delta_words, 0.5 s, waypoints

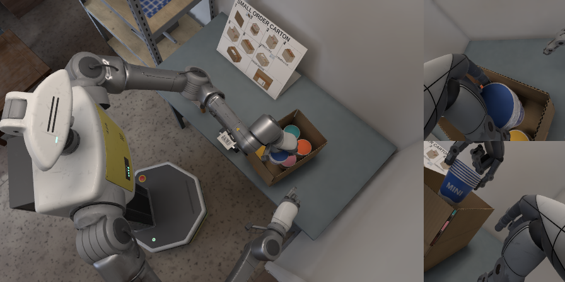R 205 1174 152, 30 85 43, 49 -52 70, 52, tips 11 4 134, 16 98 136, 7 47 80, -11 43 71. L 176 1115 317, -18 98 -2, -98 -18 0, 45, tips 12 -10 134, 17 -93 135, 7 -49 68, -11 -47 60. Base. Camera 1374, -7 95 32, 100 7 0

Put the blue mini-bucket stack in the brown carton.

R right 0 close 1t500500500m500500499r500500499 L left 2 down 120 near 20 tipaway 0 close 15t500488500i501512500m500500500r500501500 B500500500
